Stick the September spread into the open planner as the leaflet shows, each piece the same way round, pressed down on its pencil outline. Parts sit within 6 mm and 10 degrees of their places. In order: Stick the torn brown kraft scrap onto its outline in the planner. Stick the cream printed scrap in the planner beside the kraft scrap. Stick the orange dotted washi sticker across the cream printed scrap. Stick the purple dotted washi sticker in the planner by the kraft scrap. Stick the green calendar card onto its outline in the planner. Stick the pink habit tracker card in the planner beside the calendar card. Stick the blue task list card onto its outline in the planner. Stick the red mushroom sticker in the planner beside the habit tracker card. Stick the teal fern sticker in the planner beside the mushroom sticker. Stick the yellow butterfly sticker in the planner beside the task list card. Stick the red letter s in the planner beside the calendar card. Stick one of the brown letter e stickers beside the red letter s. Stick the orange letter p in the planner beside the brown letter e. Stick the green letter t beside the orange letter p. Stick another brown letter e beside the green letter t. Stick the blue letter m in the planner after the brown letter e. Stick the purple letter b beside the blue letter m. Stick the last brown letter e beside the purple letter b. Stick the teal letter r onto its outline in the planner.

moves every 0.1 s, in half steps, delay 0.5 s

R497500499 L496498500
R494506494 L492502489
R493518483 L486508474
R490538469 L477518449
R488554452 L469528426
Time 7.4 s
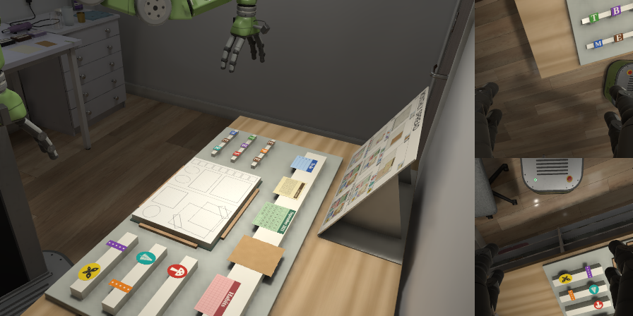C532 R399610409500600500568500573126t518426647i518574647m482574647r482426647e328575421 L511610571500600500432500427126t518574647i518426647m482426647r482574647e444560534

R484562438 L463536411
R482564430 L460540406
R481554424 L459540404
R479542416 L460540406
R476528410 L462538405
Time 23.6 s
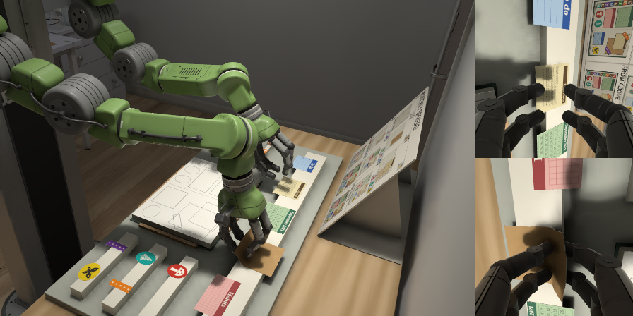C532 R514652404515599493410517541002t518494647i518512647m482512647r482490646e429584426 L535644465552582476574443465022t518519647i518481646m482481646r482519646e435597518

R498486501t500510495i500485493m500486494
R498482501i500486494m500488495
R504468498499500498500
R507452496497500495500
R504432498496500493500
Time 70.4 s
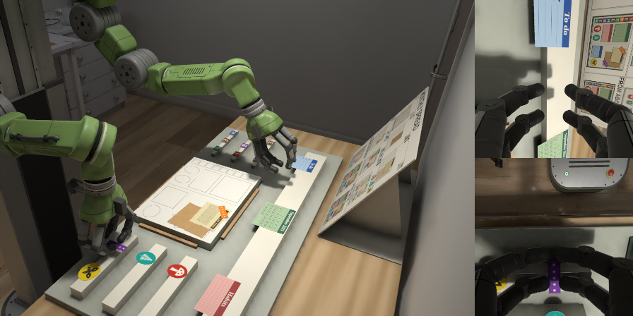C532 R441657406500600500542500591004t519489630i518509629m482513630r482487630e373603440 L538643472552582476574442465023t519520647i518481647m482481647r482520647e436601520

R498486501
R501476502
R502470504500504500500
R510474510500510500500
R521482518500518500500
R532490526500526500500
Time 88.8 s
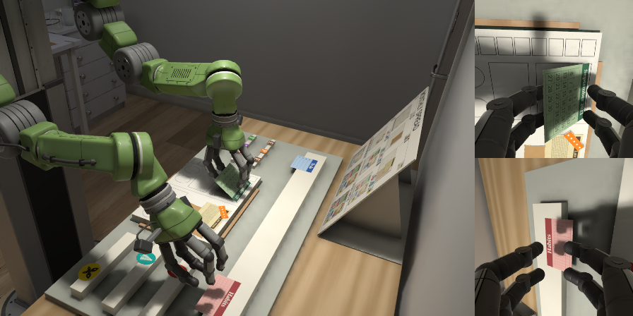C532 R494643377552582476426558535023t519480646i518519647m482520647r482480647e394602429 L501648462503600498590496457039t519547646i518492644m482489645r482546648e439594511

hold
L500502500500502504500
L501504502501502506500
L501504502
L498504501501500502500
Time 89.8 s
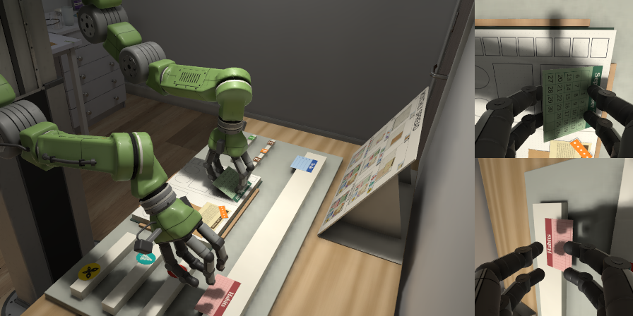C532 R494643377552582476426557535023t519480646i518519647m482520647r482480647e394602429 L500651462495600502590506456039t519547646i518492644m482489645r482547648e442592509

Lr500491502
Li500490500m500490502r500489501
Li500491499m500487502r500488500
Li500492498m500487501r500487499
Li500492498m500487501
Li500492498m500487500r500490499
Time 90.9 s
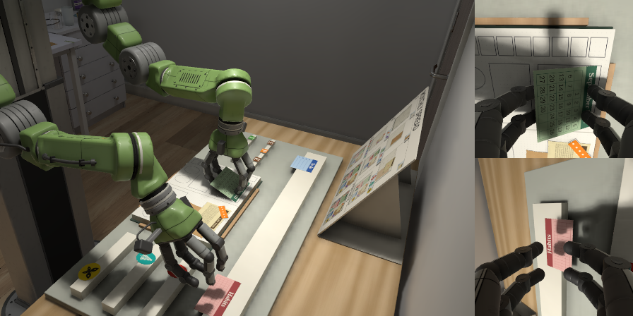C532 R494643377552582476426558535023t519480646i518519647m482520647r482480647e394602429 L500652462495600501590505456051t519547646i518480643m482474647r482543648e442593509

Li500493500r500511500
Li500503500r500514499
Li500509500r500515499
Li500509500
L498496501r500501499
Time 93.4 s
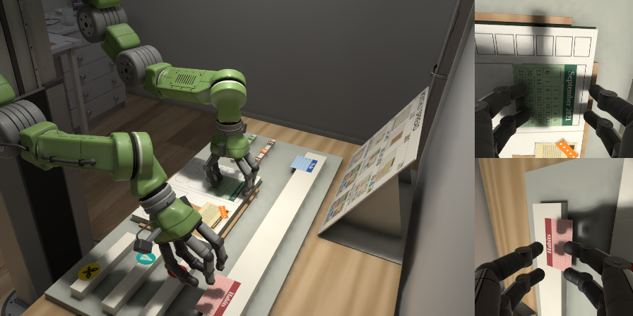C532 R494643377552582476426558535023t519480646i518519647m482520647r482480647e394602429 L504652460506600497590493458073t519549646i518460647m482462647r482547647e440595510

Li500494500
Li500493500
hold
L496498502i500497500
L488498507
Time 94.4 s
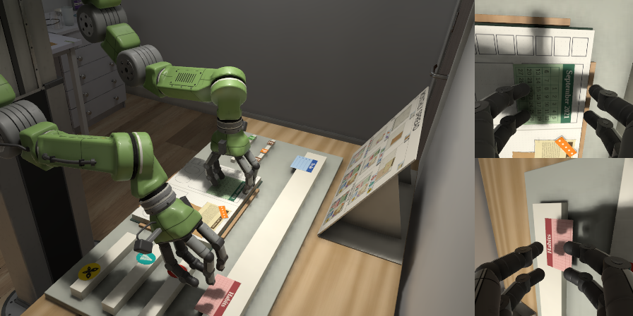C532 R494643377552582476426557535023t519480646i518519647m482520647r482480647e394602429 L504651460507600496590493458070t519549646i518463646m482462647r482547647e440595510

L507500496
L510500497
L508500498
L508500498i500504500m500504500
L508500498i500507500m500507500
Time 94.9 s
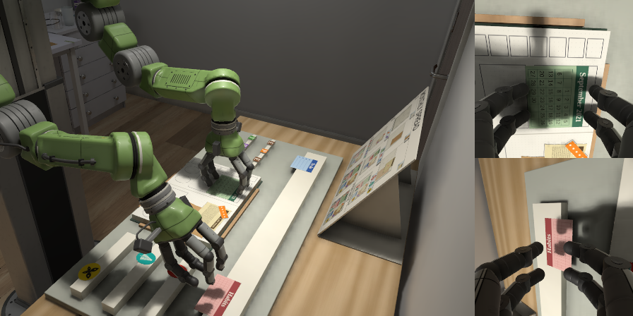C532 R494643377552582476426558535023t519480646i518519647m482520647r482480647e394602429 L501653461506600498590493458070t519549646i518463646m482462646r482547647e438596512

L506498499i500511500m500511500
L503494501i500506500m500516499
L499488503i500499500m500518498
L496488502i500496500m500511498
Lm500496500
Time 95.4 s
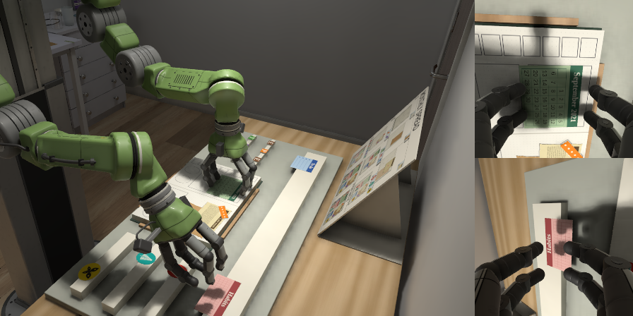C532 R494643377552582476426558535023t519480646i518519647m482520647r482480647e394602429 L503653461505600498590494458075t519549646i518458646m482459647r482547647e440596510

Li500497500m500491501
Lm500490501
hold
L495494503500500504500
L486490508502500508500
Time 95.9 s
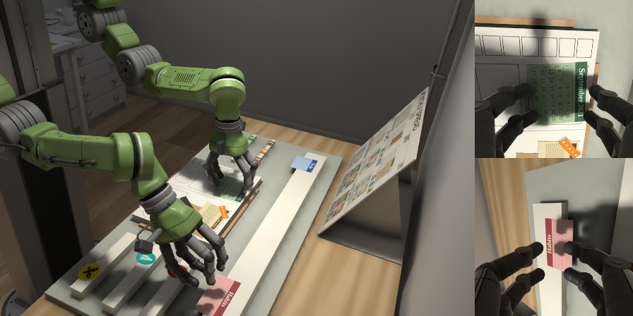C532 R494643377552582476426557535023t519480646i518519647m482520647r482480647e394602429 L503651460506600498590493458068t519549646i518465646m482473645r482547647e440595510

L473496513506500515500
L464510517509500520500
L474516514506500515500
L489516506503500505500
L498510501
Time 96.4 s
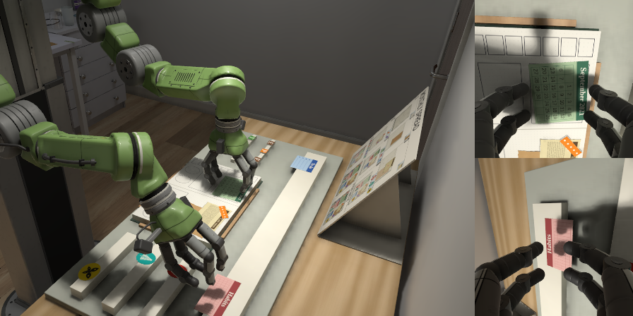C532 R494643377552582476426558535023t519480646i518519647m482520647r482480647e394602429 L502650461504600498591495458070t519549646i518463646m482463646r482547647e440595510

L496504502
L489498506
Re502502499 L482490510e489490508
L467490515
L457496521
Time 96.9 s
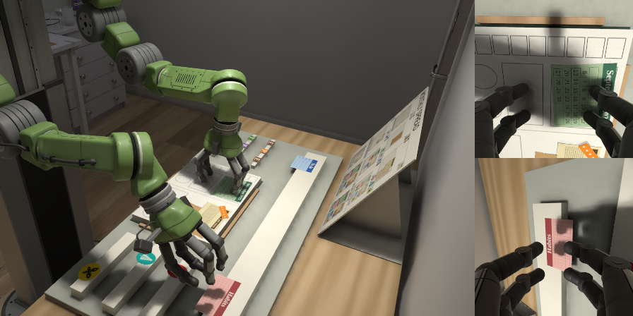C532 R494643377552582476426558535023t519480646i518519647m482520647r482480647e394602429 L497652463494600502590506458070t519549646i518463646m482463646r482546647e440594510

L467508515
L488512507
L498510501
hold
hold
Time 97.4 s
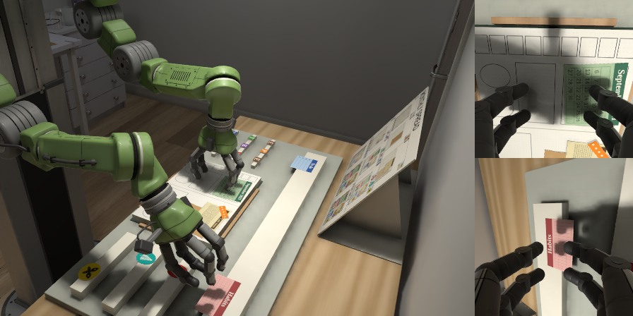C532 R494643377552582476426558534023t519480646i518519647m482520647r482480647e394602429 L493651465494600502590506458070t519549646i518463646m482463646r482547647e437593512

hold
R499514503 L500488504t500495500i500503500m500503500r500497500
R501530502 L508474507500500500500t500490500i500508500m500508500r500492500
R501536502 L527466512496500493500t500486500i500512500m500512500r500489499
R500534500500502500500 L546470523495500487500t500487500i500512500m500512500r500488500
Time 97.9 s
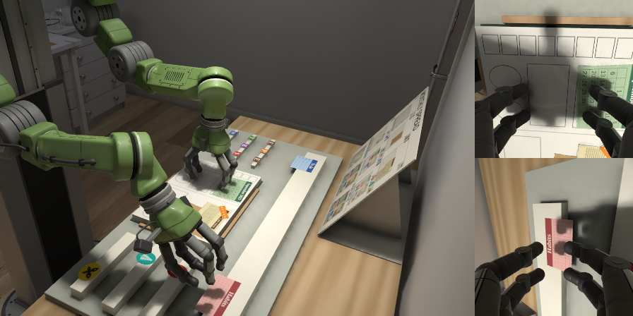C532 R494643377552582476426558535023t519480646i518519647m482520647r482480647e394602429 L489652467494600502590506458070t519549646i518463646m482463646r482545647e434594515

R502530499 L567478534492500481500t500488500i500505500m500505500r500488500
R506526499 L582488542490500478500t500488500i500505500m500505500r500488500
R510518497 L590494544489500476500t500498500i500505499m500504499r500496499
R513510495 L593496545488500474500t500488496i500522493m500522493r500482494
R514502492 L592494543488500474500t500497500i500501500m500501500r500497500
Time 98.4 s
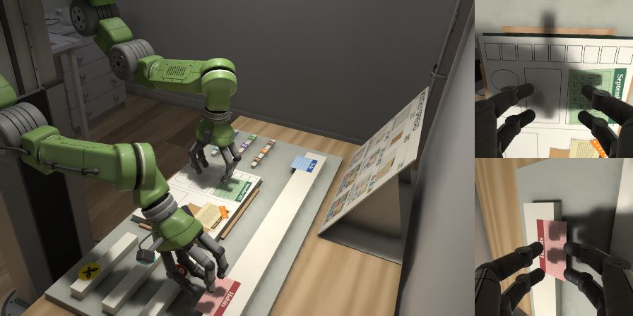C532 R494650377552582476426557535023t519480646i518520647m482520647r482480647e394603429 L494647468498600500591502458051t519538646i518471647m482471646r482538646e434593515

R512500493 L590494544488500474500t500492499i500508498m500508498r500489498
R507498496 L590494544487500473500t500483495i500518492m500518492r500478492
L590496544487500473500t500501501i500493502m500493502r500503502
L587496543490500474500
L581494540491500475500
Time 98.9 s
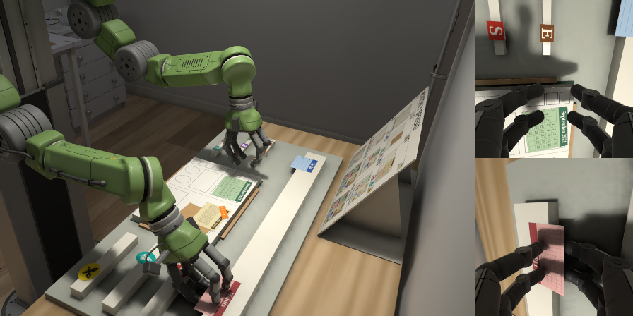C532 R497655376552582476426557535023t519480646i518520647m482520647r482480647e396604428 L517645479517598491589480458022t519524645i518486644m482485644r482521644e437595518

L563496532491500480500
L544496522492498486500
L522498511
L505498504500500496500
L497498499
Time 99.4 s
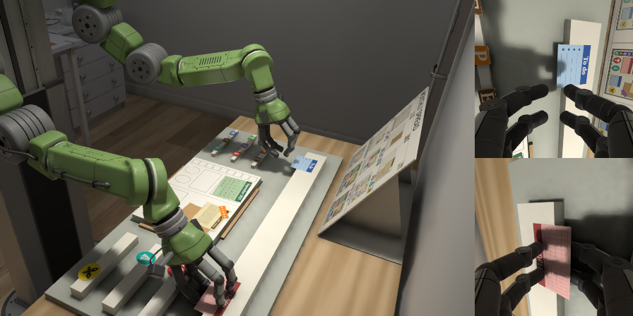C532 R499655375552582476426557535023t519480646i518520647m482520647r482480647e398603427 L539644490536591482583459461017t519519645i518486645m482485645r482516645e443597521

hold
hold
hold
R498496501t500504500i500495500m500495500r500505500
R496492502
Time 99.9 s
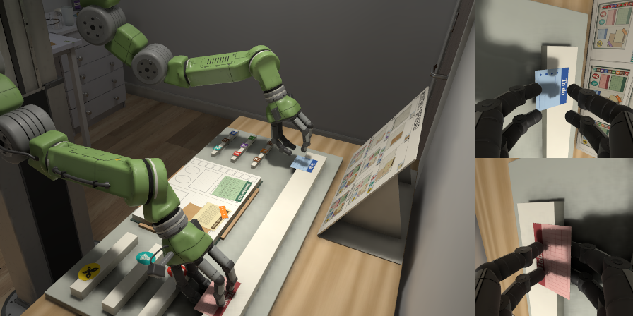C532 R499655375552582476426557535023t519480646i518520647m482520647r482480647e398603427 L550644495546586478578449463029t519523646i518477647m482478646r482523647e446598523

R495490503t500504500i500495500m500495500r500505500
R492490502t500504500i500498500m500498500r500505500
R492488502t500504501i500501500m500501500r500505500
R495490503t500504500m500501500r500505500
R500486500t500505500r500506500
R502484499t500506500r500506500
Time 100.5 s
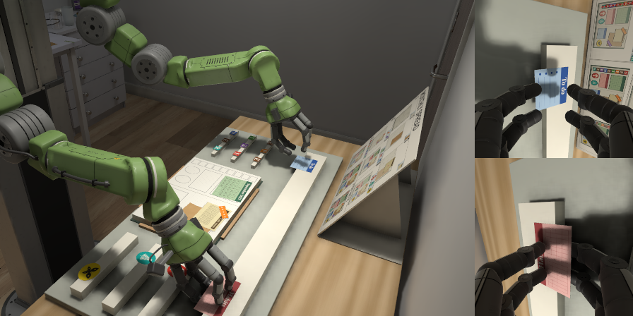C532 R498654375552582476426557535016t519484646i518516647m482517647r482484647e398603427 L550644494546586478578449463029t519523646i518477647m482478646r482523647e446598523

R505482497r500506500
R509482495t500505500
R511482494t500502499i500495499m500495499r500504498
R509484495t500504497i500490496m500490496r500508495
R506476503t500507496i500485494m500485494r500512493
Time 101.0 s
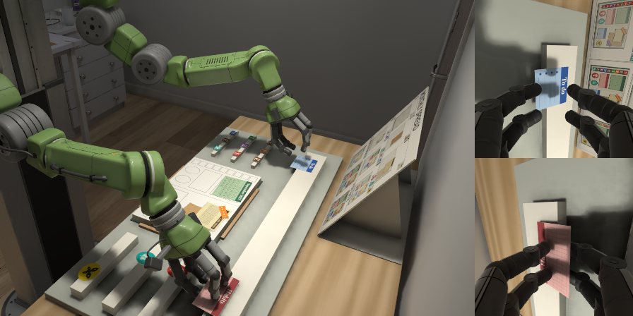C532 R498651376552582476426557535010t519490647i518516647m482516647r482491647e397603427 L550643495546586478578449463029t519523646i518477647m482478646r482523647e446598523

R501470515501500502500t500507496i500487494m500487494r500511494
R493476538500500504500i500491497
R491486562500498504500m500490496
R489496584503500505500
R489498597503500505500
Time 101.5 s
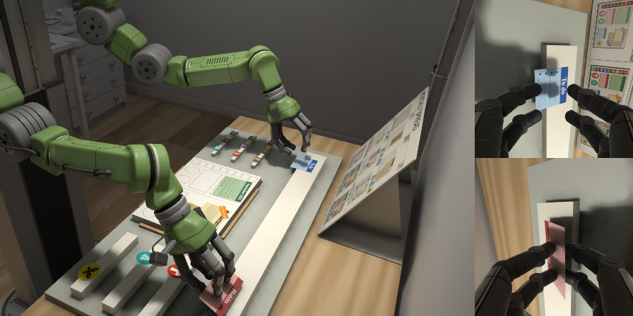C532 R500647374552582476426557535002t519495646i518513646m482513646r482497645e399601426 L550643494546586478578449463029t519523646i518477647m482478646r482523647e446598523

R489498604504500507500
R489498604504500507500
R489500604504500507500
R489498604504500507500
R489500604506498506500
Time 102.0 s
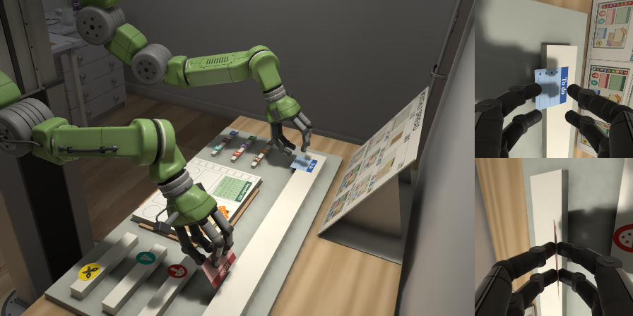C532 R499643389549584477424554536000t519497645i518509645m482510645r482498644e397601430 L550643495546586478578449463029t519523646i518477647m482478646r482523647e446598523

R490498603506498506500
R489498604504500507500
R488498602504500507500
R488500602505500509500
R488500602505500509500
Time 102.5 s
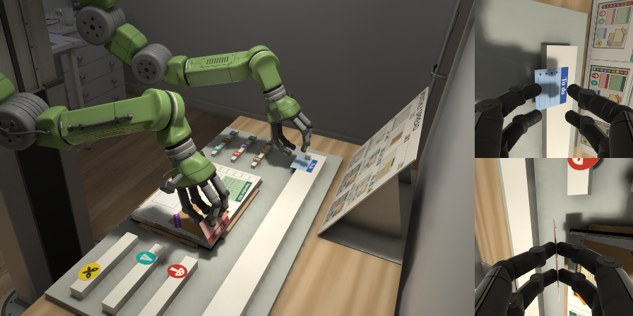C532 R495643418544587479421549537000t519497645i518509645m482510645r482498644e393602437 L550644495546586478578449463029t519523646i518477647m482478646r482523647e446598523

R488498602506498506500
R489498597506498506500e518486524 Le502502499
R489504576
R493510554502500504500
R495522528
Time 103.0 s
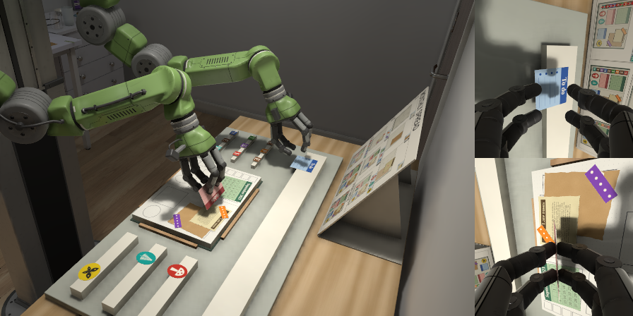C532 R492643445538591481418542539000t519497645i518509645m482510645r482498644e394601442 L550643495546586478578449463029t519523646i518477647m482478646r482523647e446598523

R497524511503500501500
R496518502
R499504498
hold
hold
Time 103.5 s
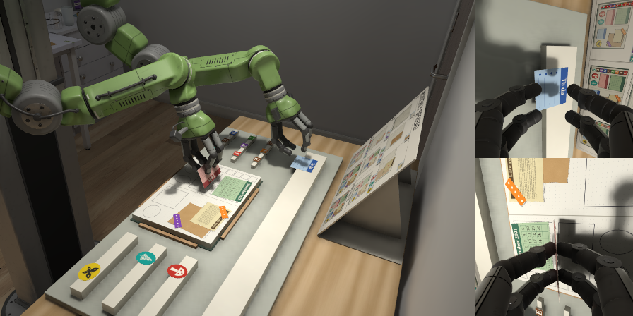C532 R490644466534593483416538539000t519497645i518509645m482510645r482498644e397599448 L550643495546586478578449463029t519523646i518477647m482478646r482523647e446599523

R497500499
hold
hold
R496500497
hold
hold
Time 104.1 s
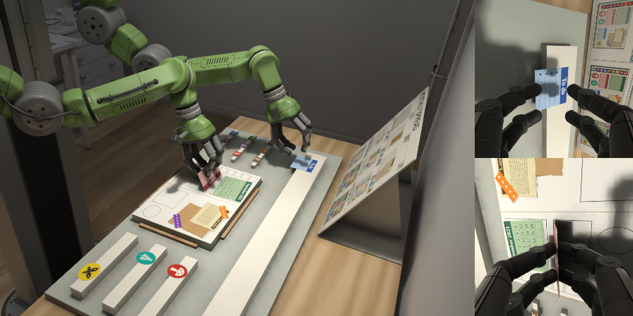C532 R490648467534593484416537539000t519497645i518509645m482510645r482498644e398599448 L550644495546586478578449463029t519523646i518477647m482478646r482523647e446599523

hold
Rt500496499i500499500m500499500r500497500
Ri500499500m500499500
Rt500496499i500500499
Rt500496499i500500499m500499500r500497500
Rt500493501r500497500
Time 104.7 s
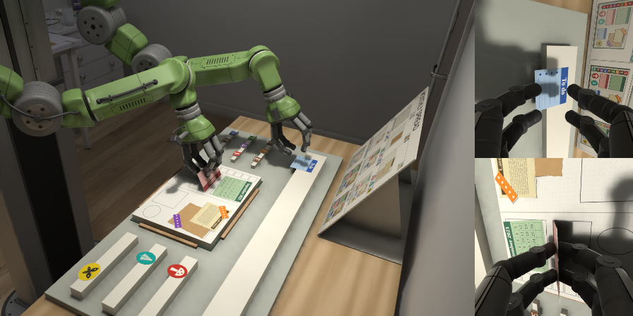C532 R490648467534593484416537540000t519497645i518509645m482510645r482498644e397600448 L550644495546586478578449463029t519523646i518477647m482478646r482523647e446599523

Rt500492502i500500501m500500499r500496501
Rt500490503m500501500r500495502
Rm500501500r500495502
Rt500496501r500495501
Rr500496500
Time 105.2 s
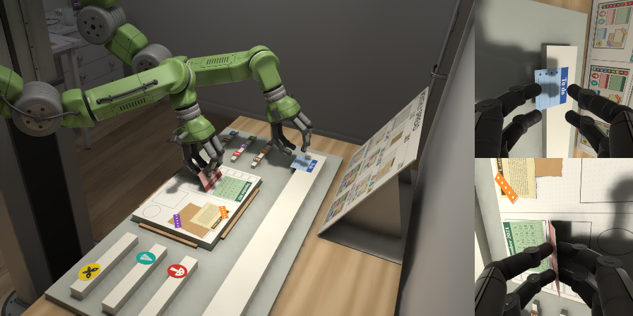C532 R490648466534593484416537539002t519491643i518509644m482510645r482494644e397600448 L550644495546586478578449463029t519523646i518477647m482478646r482523647e446599523

Rr500496501
Rr500495501
Rr500495501
R497496499502500504500
R497496499505500509500
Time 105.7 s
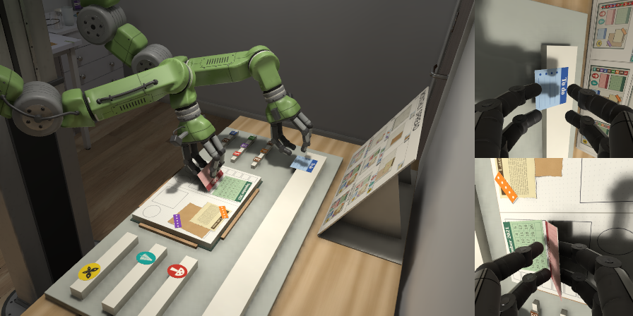C532 R490648467534593484416537539012t519481646i518509645m482510645r482488646e397600448 L550644495546586478578449463029t519523646i518477647m482478646r482523647e446599523

R496498500508500514500
R492502502511500519500
R490506503511500524500
R490506503513500527500
R490508503513500527500
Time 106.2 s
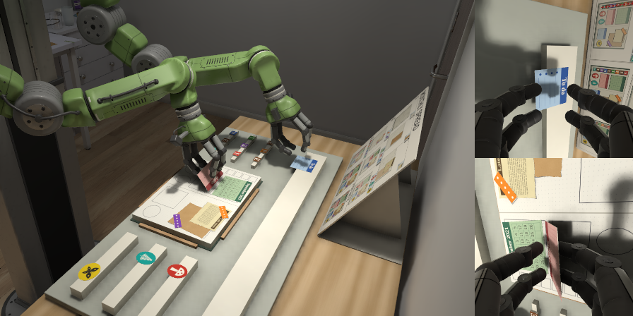C532 R490648467533593485416536540012t519481646i518509645m482510645r482482647e398599448 L550644495546586478578449463029t519523646i518477647m482478646r482523647e446599523

R490508503512500523500
R492508502510500518500
R492506502508500514500
hold
hold
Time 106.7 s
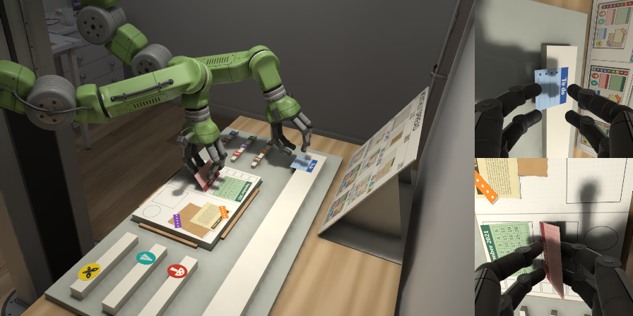C532 R488649468512599494410513542012t519481646i518509645m482510645r482481647e405596449 L550644495546586478578449463029t519523646i518477647m482478646r482523647e446599523

hold
R499500498501500502500
R499502498502502504500
R501502497503502505500
R501502497503502505500m500499500
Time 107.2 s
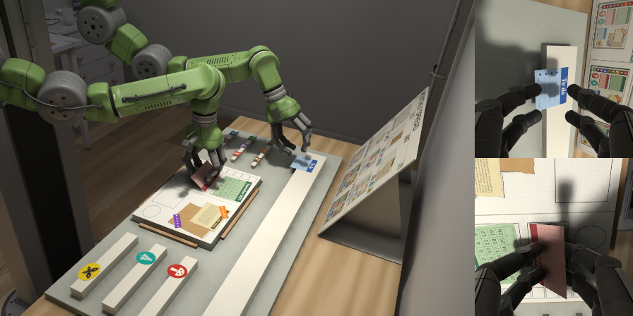C532 R486651468499600501410499543012t519481646i518509645m482510645r482481647e412593449 L550644495546586478578449463029t519523646i518477647m482478646r482523647e446599523

R501504497503502505500
R499506498
R499510498
R496514497499500503500t500501500
R495514498r500501501
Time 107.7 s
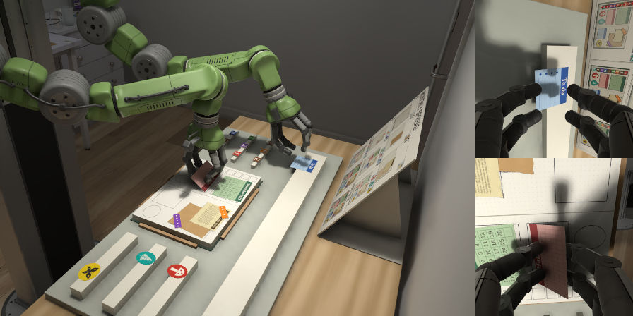C532 R486651468496600502410496544012t519481646i518509645m482511645r482481647e413592449 L550643495546586478578449463029t519523646i518477647m482478646r482523647e446599523

hold
Rt500501499r500502502
R493510499
Rt500498501i500510500m500510500r500502500
Rr500503499
